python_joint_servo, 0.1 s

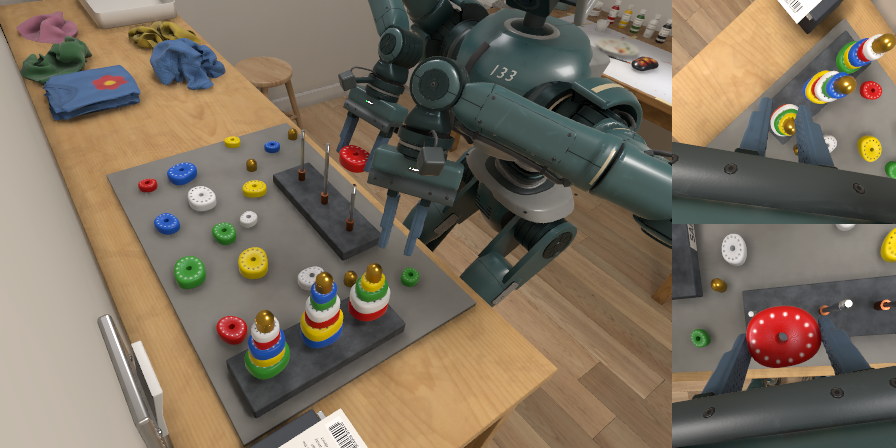R joints 137 12 -115 120 -79 54 82, 377 18 183, 38 14 -92, 34 -94 -1, 67. L joints 124 57 -102 112 -91 102 98, 450 307 255, 27 30 -91, 74 -68 0, 25. Torso joints 318. Base. Camera 716 672 700, -31 -65 -69, -93 37 6
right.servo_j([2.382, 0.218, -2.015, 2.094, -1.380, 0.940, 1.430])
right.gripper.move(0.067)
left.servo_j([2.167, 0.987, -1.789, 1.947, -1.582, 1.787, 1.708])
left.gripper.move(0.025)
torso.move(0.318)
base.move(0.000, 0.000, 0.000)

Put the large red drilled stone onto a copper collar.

right.servo_j([2.379, 0.157, -2.017, 2.047, -1.405, 0.928, 1.458])
right.gripper.move(0.057)
